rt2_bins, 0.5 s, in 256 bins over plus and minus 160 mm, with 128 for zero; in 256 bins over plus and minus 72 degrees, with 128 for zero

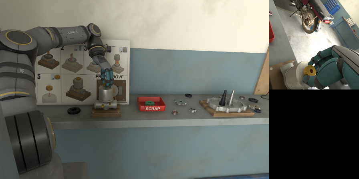R 447 -146 132, -1 0 -100, -88 -47 0, 21, tips 13 22 104, 21 56 106, 5 55 105. Base. Camera -227 -163 376, 92 -14 -36, -13 -99 6

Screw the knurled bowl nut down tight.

0 128 128 128 128 128 214 152 128 124 128 127 134 127 128 134 127 128 128 128
